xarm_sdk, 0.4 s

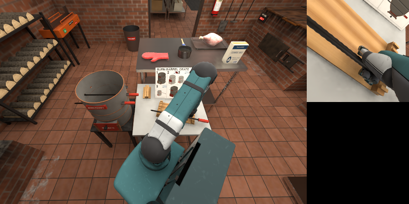R 52 -411 748, -18 36 -92, 23 -89 -39, 0, tips 54 100 78, 22 51 79, 5 52 74. Base. Head -53 53. Camera -15 113 1630, 37 -48 -79, -79 -61 0
arm.set_servo_cartesian([52.3, -411.2, 748.3, -156.8, 4.6, 16.5])
arm.set_gripper_position(0)
arm.move_thumb(54.5, 100.3, 77.6)
arm.move_index(22.0, 50.6, 79.3)
arm.move_middle(5.0, 51.9, 73.9)
base.move(0.0, 0.0, 0.0)
head.move(-52.6, 52.5)

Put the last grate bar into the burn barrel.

arm.set_servo_cartesian([90.1, -436.7, 802.1, -155.3, 3.4, 18.3])
arm.move_thumb(55.2, 100.0, 78.4)
arm.move_index(22.1, 48.6, 73.0)
arm.move_middle(5.0, 51.3, 67.9)
